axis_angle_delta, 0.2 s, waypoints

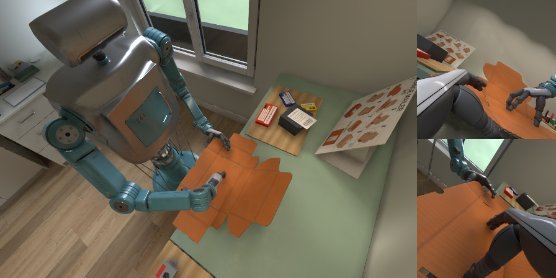R 434 -72 775, -7 5 -100, 8 100 4, 96, tips 15 -14 122, 21 106 124, 5 105 125. L 352 100 779, 44 -89 -10, -86 -39 -33, 96, tips 14 13 123, 21 -106 124, 4 -106 126. Base. Camera 655 -280 1638, -36 41 -84, 87 47 -15

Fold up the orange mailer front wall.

right position: -0.2 -0.1 -1.2; rotation: -0.75 0.64 -0.18 1.0; thumb: 0.0 0.1 0.1; index: 0.0 -0.1 0.0; middle: 0.0 0.2 0.0
left position: 1.7 -0.9 2.5; rotation: 0.51 0.83 -0.23 15.6; thumb: 0.2 -0.1 0.1; middle: 0.0 0.0 0.0
base: 0.0 0.1 0.0
